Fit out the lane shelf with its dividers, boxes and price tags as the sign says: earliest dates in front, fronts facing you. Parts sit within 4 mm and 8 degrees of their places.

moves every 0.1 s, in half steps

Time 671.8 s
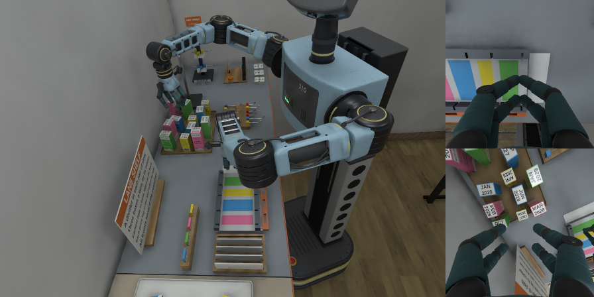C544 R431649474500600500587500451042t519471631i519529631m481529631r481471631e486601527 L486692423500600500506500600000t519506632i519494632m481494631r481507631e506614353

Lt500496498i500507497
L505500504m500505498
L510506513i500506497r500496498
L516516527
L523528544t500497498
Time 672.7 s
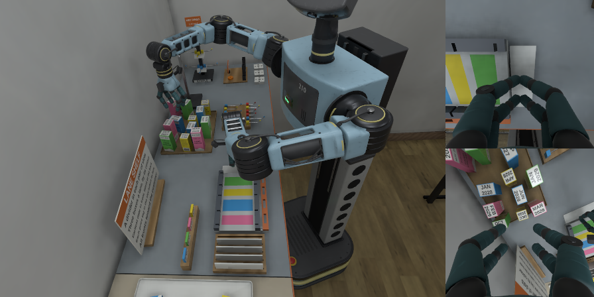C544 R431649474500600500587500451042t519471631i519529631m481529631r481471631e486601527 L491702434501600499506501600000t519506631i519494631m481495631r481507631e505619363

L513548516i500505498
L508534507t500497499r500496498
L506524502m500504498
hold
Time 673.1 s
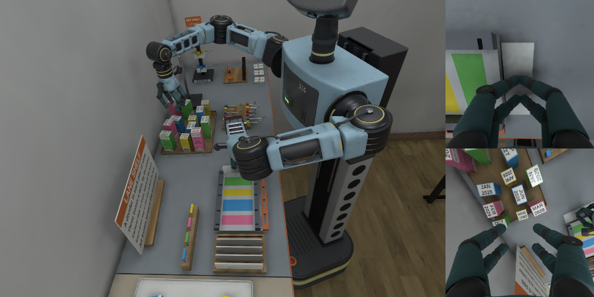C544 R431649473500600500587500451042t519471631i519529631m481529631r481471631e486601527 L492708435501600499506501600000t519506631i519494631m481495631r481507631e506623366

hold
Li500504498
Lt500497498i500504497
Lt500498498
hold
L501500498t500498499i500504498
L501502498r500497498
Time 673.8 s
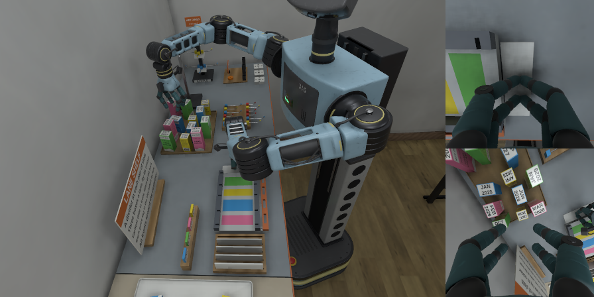C544 R431649474500600500587500451042t519471631i519529631m481529631r481471631e486601527 L492708435500600500506500600000t519507630i519494630m481495631r481507631e506624366

L501504498
L501506498
L501508498m500503498
L503510500
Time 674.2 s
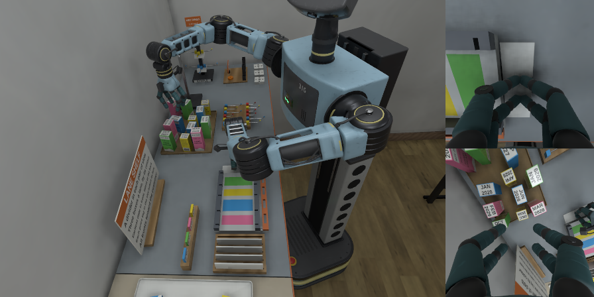C544 R431649474500600500587500451042t519471631i519529631m481529631r481471631e486601527 L492709435500600500506500600000t519507630i519494630m481495631r481508630e506624366

L503498500
Lt500489495i500517491m500516491r500483492
Lt500480488i500529480m500529480r500471481
L501498498t500476485i500535474m500534474r500466475
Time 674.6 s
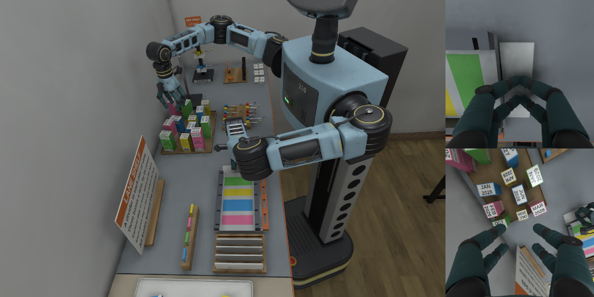C544 R431650474500600500587500451042t519471631i519529631m481529631r481471631e486601527 L492709436500600499506500600000t519505629i519495630m481496630r481506630e506624366

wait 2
Lt500477485i500535474r500467475
Lt500482490i500528482m500527482r500473483
L503502500t500488494i500519489m500518489r500482490
L504502501t500495498i500510495m500509496r500491496
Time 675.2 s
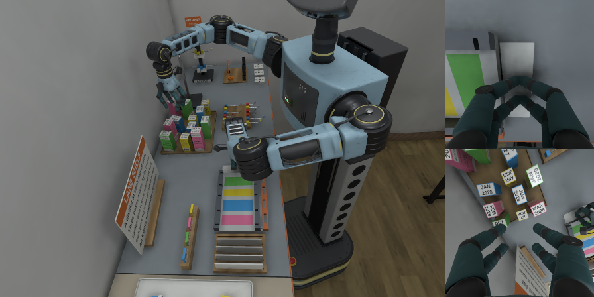C544 R431649474500600500587500451042t519471631i519529631m481529631r481471631e486601527 L492709435500600500506500600000t519505630i519495630m481496630r481506630e506624366

L506502505t499500500i500502499m500501499r500499499
L511502509t500500499m500501499r500500499
L514502517i500502499
L519502521t500490495i500516491m500515491r500485492
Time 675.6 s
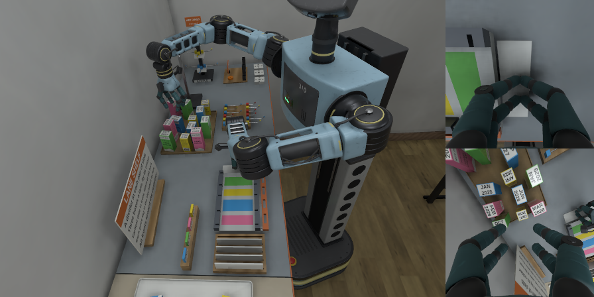C544 R431649473500600500587500451042t519471631i519529631m481529631r481471631e486601527 L493709437500600499506501600000t519507630i519494630m481495630r481508630e506624368

L520502525t500480489i500528481m500528481r500472482
L522500527t500476485i500534474m500533474r500466475
L522500527t500501502i500499502m500498502r500501502
L522500527t500501502m500498502r500501502
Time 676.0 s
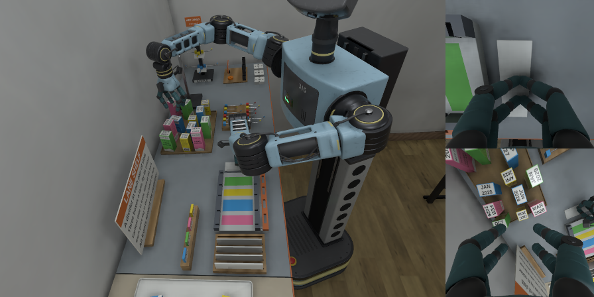C544 R431649474500600500587500451042t519471631i519529631m481529631r481471631e486601527 L496709441500600499506501600000t518506630i519494630m481495630r481507630e506625371

L521502528t500500502i500500502m500499502r500500502
L521504528t500499499i500503498m500503498r500497498
L521504528t500488493i500519489m500519489r500482490
L520502525t500479487i500532478m500531478r500470479
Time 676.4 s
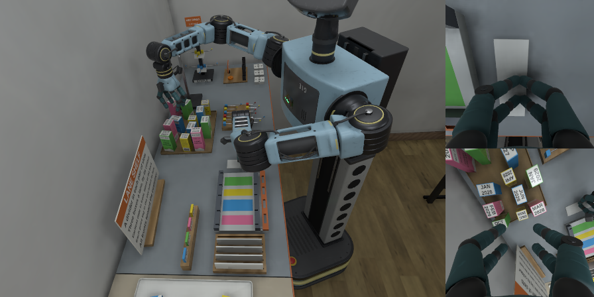C544 R431649474500600500587500451042t519471631i519529631m481529631r481471631e486601527 L499709446500600499506501600000t518505630i519494630m481495630r481506630e506626375

L522500527t500476485i500536474m500535474r500465475
L520500525i500535474r500466475
L519500524
L514502517
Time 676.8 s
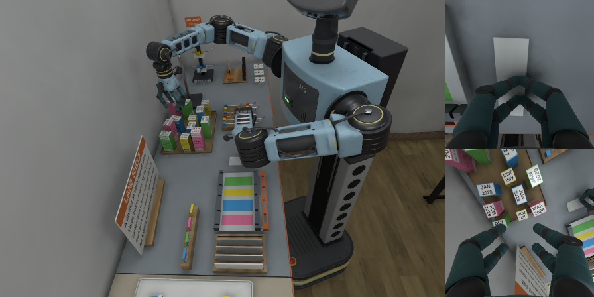C544 R431649474500600500587500451042t519471631i519529631m481529631r481471631e486601527 L501709450500600499506501600000t518505630i519495630m481496630r481506630e507626379

L512502513
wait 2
L503500500t500483490i500527482m500527482r500473483
Lt500489494i500519489m500518489r500482489
Lt500496497i500509495m500509495r500491495
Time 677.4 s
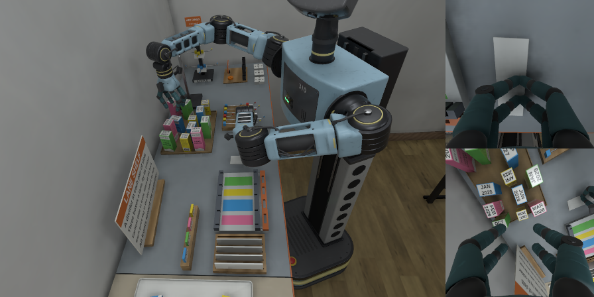C544 R431649473500600500587500451042t519471631i519529631m481529631r481471631e486601527 L502709451500600499506501600000t518505630i519495630m481496630r481506630e507627380

Lt500501500i500501499m500501499r500499499
Lm500501499r500499499
Lm500501499r500499499
hold
L501492498t500506501i500494501m500494501r500505501
L501478498t500521502i500479502m500479502r500520502e499502492
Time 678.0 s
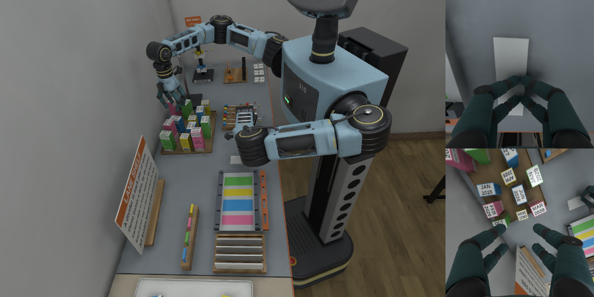C544 R431649474500600500587500451042t519471631i519529631m481529631r481471631e486601527 L502709451500600500506500600002t518510631i519491630m481492630r481510630e507627380

L503452500t500529501i500470501m500469501r500529501e499502483
L503430500t500524500i500474500m500473500r500525500
L501418498
L501422498m500493499
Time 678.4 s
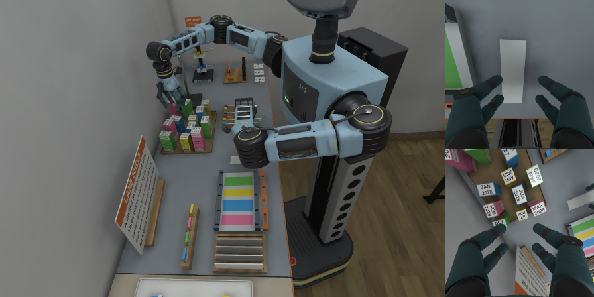C544 R431649473500600500587500451042t519471631i519529631m481529631r481471631e486601527 L502698451500600500506500600057t518537631i519464631m481463631r481536631e506625378

L501444498
Lt500499500i500499500m500501500
Lt500499500m500501500
Li500501500
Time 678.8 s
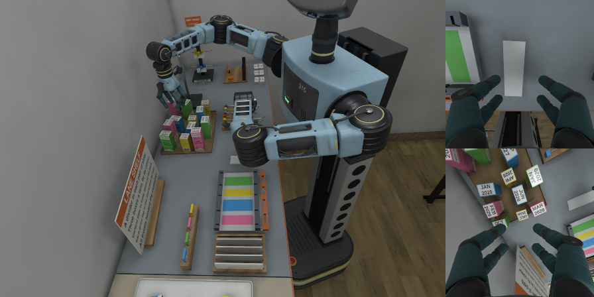C544 R431649474500600500587500451042t519471631i519529631m481529631r481471631e486601527 L502693451500600500506500600058t518537631i519462631m481463631r481538631e506622377

Lr500499500
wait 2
B497501494
B490502484
L506498500 B483504472
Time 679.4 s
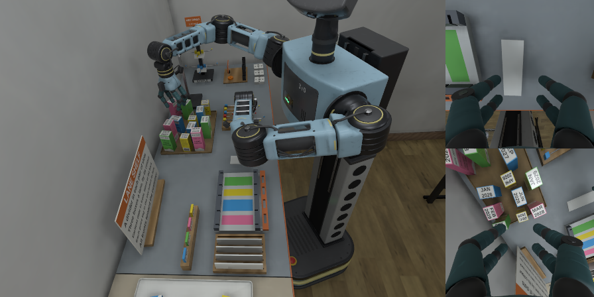C544 R433650476500600500586500450042t519471631i519529631m481529631r481471631e489601529 L503693453501600500508500600058t518537631i519463631m481463631r481537631e506622378

B476505462
B470507451
B465509442
B461511434
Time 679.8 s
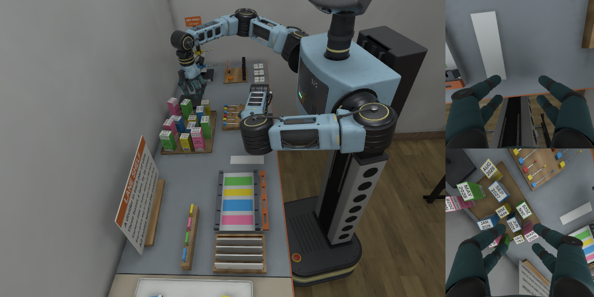C544 R454649496500600500579500438042t519471631i519529631m481529631r481471631e516601540 L520693463500600499521501598058t518537631i519463631m481463631r481537631e512622388

B457512429
B454513424
B452513421
B452513419
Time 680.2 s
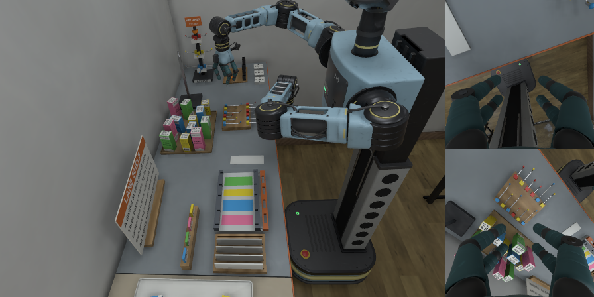C544 R490649520500600500563500423042t519471631i519529631m481529631r481471631e561601550 L548693473500600499542501591058t518537631i519463631m481463631r481537631e524622402

B452513420
B454513422
B456512426
B459511432
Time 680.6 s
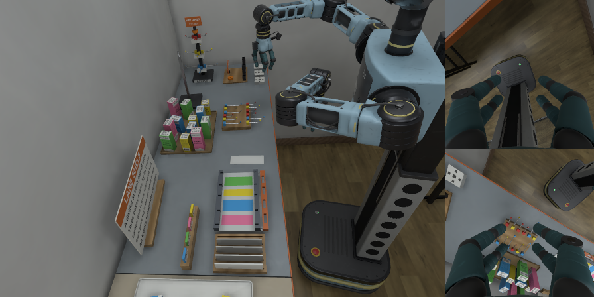C544 R528649535500600500546500411042t519471631i519529631m481529631r481471631e608601549 L575693477500600499560501580058t518537631i519463631m481463631r481537631e539622414

B463510439
B469508448
B475506457
B481505468
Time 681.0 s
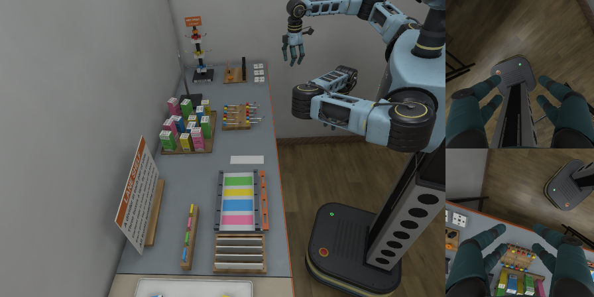C544 R565649541500600500529500404042t519471631i519529631m481529631r481471631e640601542 L600693476500600499574501568058t518537631i519463631m481463631r481537631e550622420

B487503480
B494501491
hold
hold
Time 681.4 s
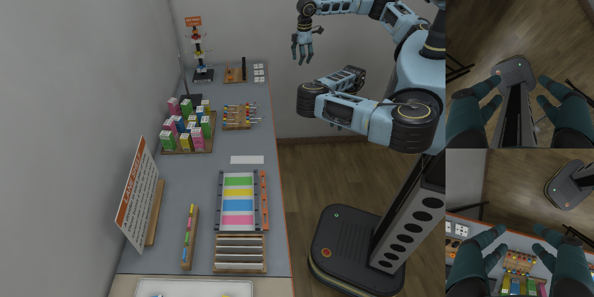C544 R572649542500600500525500403042t519471631i519529631m481529631r481471631e648601540 L605693475500600499576501565058t518537631i519463631m481463631r481537631e554622421

hold
hold
hold
L488498492500498500500
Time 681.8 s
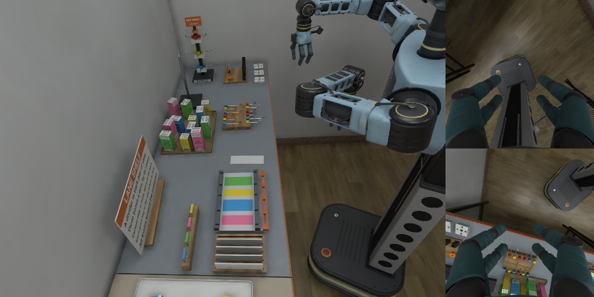C544 R572649542500600500525500403042t519471631i519529631m481529631r481471631e648601540 L605693475500600499576500565058t518537631i519463631m481463631r481537631e554622421

L467500490500494500500
L432502481500486500500
L403502472500480500500
L380502465500474500500
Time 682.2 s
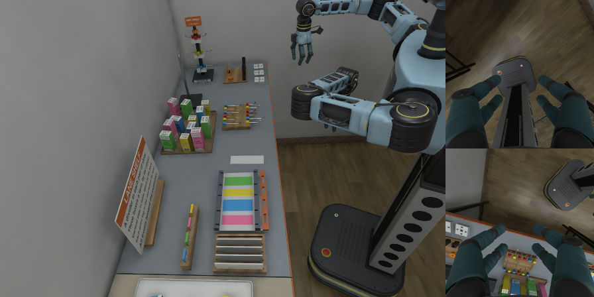C544 R572650542500600500525500403042t519471631i519529631m481529631r481471631e648601540 L597693473500600499572500569058t518537631i519463631m481463631r481537631e548622416

L368502461500472500500
L361504460500470500500
L358504460499470502500
L356504459499470502500
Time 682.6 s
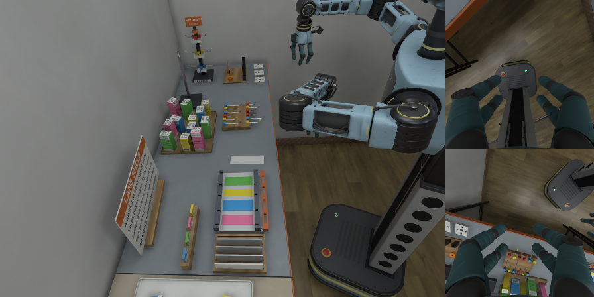C544 R572649542500600500525500403042t519471631i519529631m481529631r481471631e648601540 L578694468501600500562500578058t518537631i519463631m481463631r481537631e537620403

L356504459499470502500
L358504457502470501500
L358504457502470501500
L358502457500470503500
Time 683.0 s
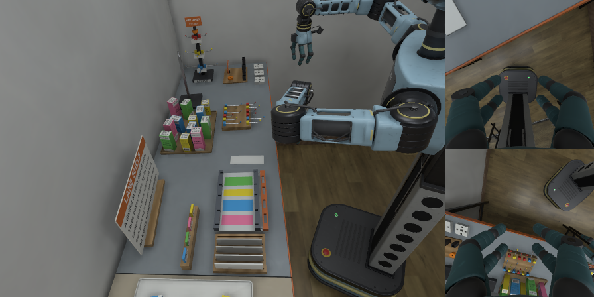C544 R572649542500600500525500403042t519471631i519529631m481529631r481471631e648601540 L552695461501600500546500589058t518537631i519463631m481463631r481537631e531619390

L356502459499470502500
L358502460499468502500
L358504460500468500500
L358504460502470501500
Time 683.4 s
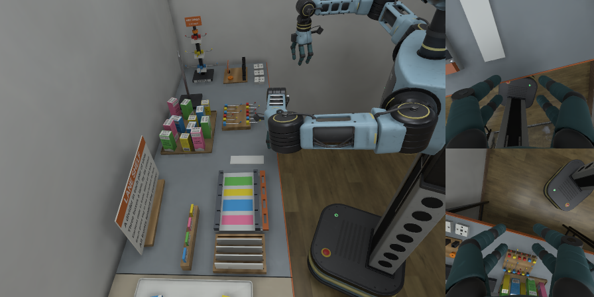C544 R572649542500600500525500403042t519471631i519529631m481529631r481471631e649601540 L532695456501600499533500595058t518537631i519463631m481463631r481537631e528619382

L359504458500470503500
L368508461500472503500
L384512464500474503500
L413514473502482501500
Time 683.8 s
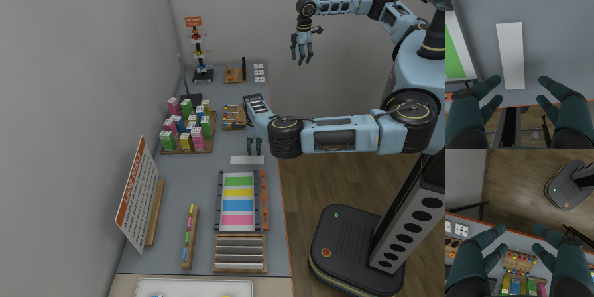C544 R572649542500600500525500403042t519471631i519529631m481529631r481471631e649601540 L508696449500600500515500599058t518537631i519463631m481463631r481537631e528620378

L445514482500488503500
L472510489
hold
L497502497
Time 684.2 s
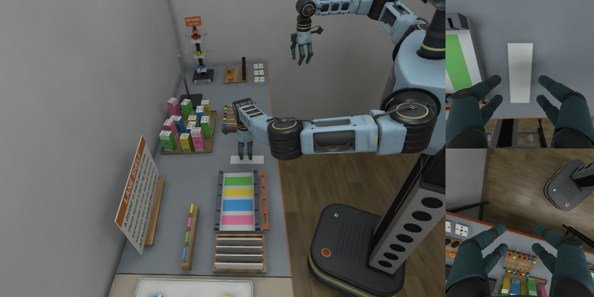C544 R572649542500600500525500403042t519471631i519529631m481529631r481471631e649601540 L501698447500600500510500599058t518537631i519463631m481463631r481537631e528621379

L500500497500500500500
L501500498
hold
hold
L501508498
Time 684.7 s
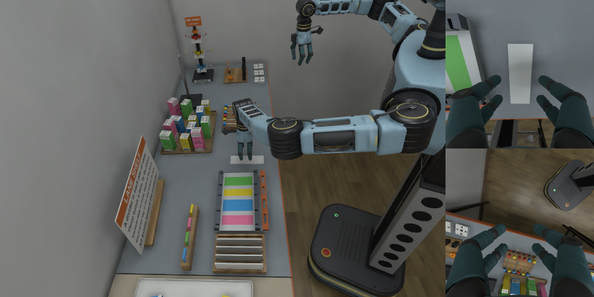C544 R572649542500600500525500403042t519471631i519529631m481529631r481471631e649601540 L500699447500600500510500599058t518537631i519463631m481463631r481537631e528621379

L501516498
L501526498
L501532498
L503536500
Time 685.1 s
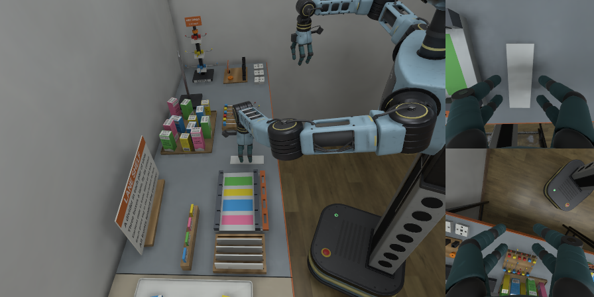C544 R572649542500600500525500403042t519471631i519529631m481529631r481471631e649601540 L500703448500600500510500599058t518537631i519463631m481463631r481537631e529623380

L504536498
L503534497
L501530498
L501520498
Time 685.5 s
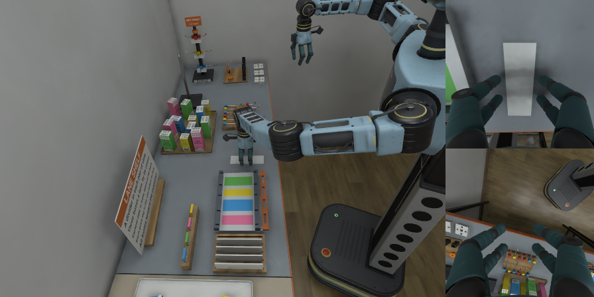C544 R572649542500600500525500403042t519471631i519529631m481529631r481471631e649601540 L501708448500600500510500599058t518537631i519463631m481463631r481537631e530626382

hold
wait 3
L503500497
L501502498
L501506498
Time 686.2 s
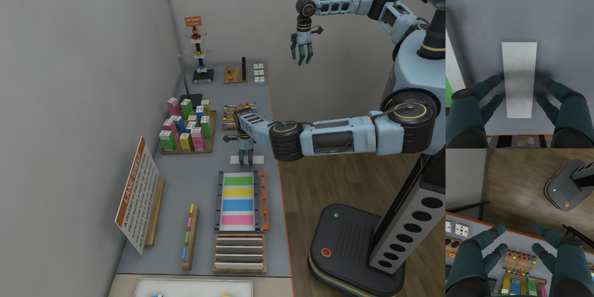C544 R572649542500600500525500403042t519471631i519529631m481529631r481471631e649601540 L501709448500600500510500599058t518537631i519463631m481463631r481537631e530627382

L501508498
L501510496
L501498496
hold
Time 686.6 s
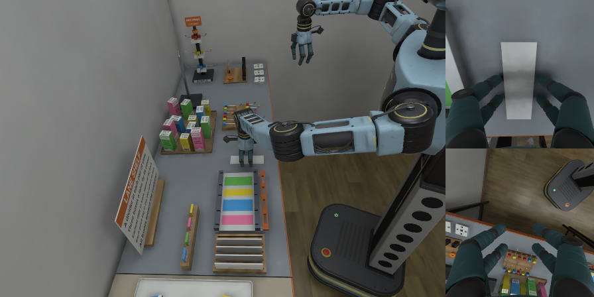C544 R572649542500600500525500403042t519471631i519529631m481529631r481471631e649601540 L501710448500600500510500599057t518537631i519463631m481463631r481537631e530627382

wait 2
Lt500501500
hold
Lt500499500
Lt500492499i500512499m500512499r500488499
